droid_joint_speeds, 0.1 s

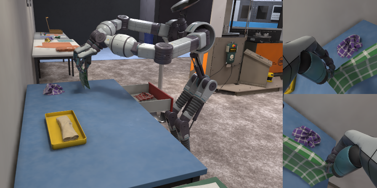R joints 127 31 -110 85 58 -58 66, 931 -122 1021, 11 -10 -99, 99 0 11, 0, tips 20 47 154, 29 64 155, 6 61 154. L joints 106 31 -77 83 46 -70 55, 935 92 1019, 10 1 -99, -99 0 -10, 0, tips 21 -51 152, 32 -66 154, 5 -65 153. Torso joints 453. Base. Camera 1183 1774 1433, -36 -87 -33, -93 37 4

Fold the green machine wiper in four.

[0.00, -0.03, -0.03, -0.04, -0.20, 0.08, 0.13, 1.00, 0.000, 0.000, 0.000, 0.000, 0.000, 0.000, 0.000, 0.000, 0.000, 0.00, -0.02, -0.03, -0.03, -0.24, 0.12, 0.08, 1.00, 0.000, 0.000, 0.000, 0.000, 0.000, 0.000, 0.000, 0.000, 0.000, -0.004, 0.000, 0.000, 0.00]
